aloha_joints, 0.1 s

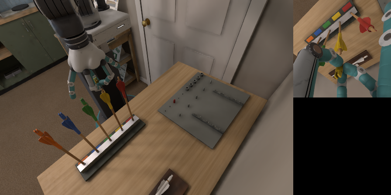R joints 28 15 109 1 53 -26, 499 -231 379, 5 0 -100, 100 -5 5, 6, tips 0 -11 132, 99 -32 140, 5 7 130, -8 10 131, -89 -29 145. Torso joints 829. Base. Camera 889 -357 718, -50 41 -76, 72 68 -11
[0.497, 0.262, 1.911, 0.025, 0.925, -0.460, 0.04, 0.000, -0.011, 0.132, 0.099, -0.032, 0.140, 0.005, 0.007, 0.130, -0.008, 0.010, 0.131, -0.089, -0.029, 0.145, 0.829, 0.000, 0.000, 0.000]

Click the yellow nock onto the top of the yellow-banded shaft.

[0.485, 0.294, 1.887, 0.001, 0.966, -0.530, 0.00, -0.001, -0.006, 0.129, 0.100, -0.032, 0.140, 0.003, 0.007, 0.130, -0.004, 0.004, 0.127, -0.089, -0.029, 0.145, 0.829, 0.000, 0.000, 0.000]
